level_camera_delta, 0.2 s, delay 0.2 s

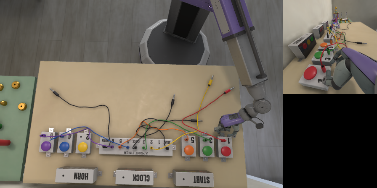R 403 1058 37, -4 73 -68, -98 8 15, 7, tips 18 28 104, 18 67 105, 6 34 80, -9 29 72, -18 31 64. Base. Camera 1120, 0 97 23, 100 0 0

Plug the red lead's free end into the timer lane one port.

R501485515500500500499t500500500i500500500m499502505r500502506l500500505 B500500500
